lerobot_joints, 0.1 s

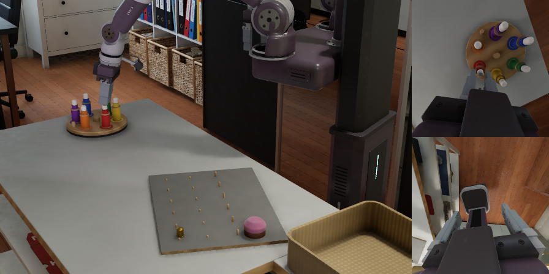R joints -14 5 30 121 0 24 14, 328 -123 217, 0 0 -100, 0 -100 0, 94. L joints 22 48 28 65 -3 28 10, 546 395 115, 18 10 -98, 50 -86 0, 22. Torso joints 803. Base. Camera -882 1661 789, 58 -71 -39, -78 -62 -1
{"right_j1.pos": -13.7, "right_j2.pos": 5.0, "right_j3.pos": 30.0, "right_j4.pos": 121.3, "right_j5.pos": -0.1, "right_j6.pos": 23.8, "right_j7.pos": 13.8, "right_grip.pos": 100, "left_j1.pos": 22.3, "left_j2.pos": 47.8, "left_j3.pos": 27.5, "left_j4.pos": 64.7, "left_j5.pos": -3.1, "left_j6.pos": 28.2, "left_j7.pos": 10.4, "left_grip.pos": 23, "t1.pos": 803.1, "forward.pos": 0.0, "left.pos": 0.0, "turn_left.pos": 0.0}

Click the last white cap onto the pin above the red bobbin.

{"right_j1.pos": -13.8, "right_j2.pos": 5.0, "right_j3.pos": 30.0, "right_j4.pos": 121.2, "right_j5.pos": -0.1, "right_j6.pos": 23.8, "right_j7.pos": 13.8, "right_grip.pos": 100, "left_j1.pos": 22.3, "left_j2.pos": 47.8, "left_j3.pos": 27.3, "left_j4.pos": 64.6, "left_j5.pos": -3.0, "left_j6.pos": 28.5, "left_j7.pos": 10.3, "left_grip.pos": 23, "t1.pos": 803.0, "forward.pos": 0.0, "left.pos": 0.0, "turn_left.pos": 0.0}
